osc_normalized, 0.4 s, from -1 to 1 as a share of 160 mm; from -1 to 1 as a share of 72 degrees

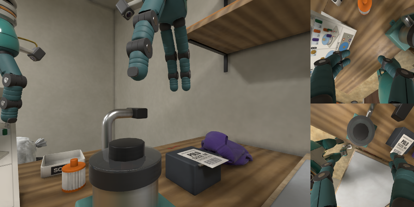R 387 72 1120, 1 -1 -100, 99 -13 1, 126, tips 0 -75 146, 12 74 147, -12 74 147. L 334 350 1070, 0 1 -100, 0 -100 -1, 66, tips 0 47 146, 12 -37 147, -12 -37 147. Base. Head 17 0. Camera 193 27 1083, 95 30 0, 30 -95 0

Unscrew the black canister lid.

[0.047, 0.311, -0.175, 0.006, -0.009, -0.522, -1.00, 0.000, 0.000, 0.000, 0.000, 0.000, 0.000, 0.000, 0.000, 0.000, -0.003, 0.010, -0.018, 0.000, 0.000, 0.000, 0.44, 0.000, -0.083, 0.000, 0.000, 0.062, 0.001, 0.000, 0.062, 0.001, 0.000, 0.000, 0.000, 0.000, 0.000]
